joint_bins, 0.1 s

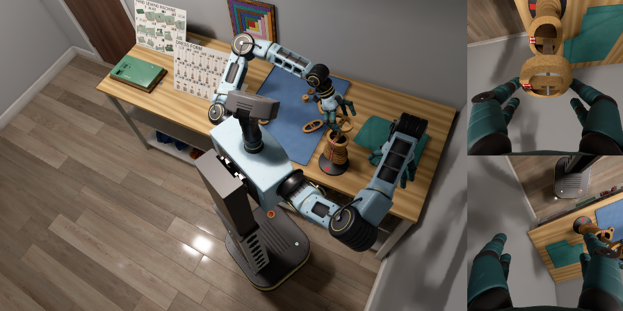R joints 15 134 11 108 -40 99 111, 333 -343 491, 0 0 -100, 0 100 0, 112, tips 19 -66 131, 19 66 131, -19 66 131, -19 -66 131. L joints 125 28 -111 108 -54 44 78, 434 -60 359, 11 -57 -81, 98 19 -1, 66, tips 17 42 131, 19 -41 131, -19 -50 131, -19 50 131. Torso joints 758. Base. Camera -243 -554 1504, 19 49 -85, 79 -59 -16

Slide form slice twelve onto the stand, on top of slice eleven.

128 128 128 128 128 128 128 255 128 128 128 128 128 128 128 128 128 128 128 128 127 128 126 129 126 125 129 118 128 128 128 128 128 128 128 128 128 128 128 128 128 128 128 128
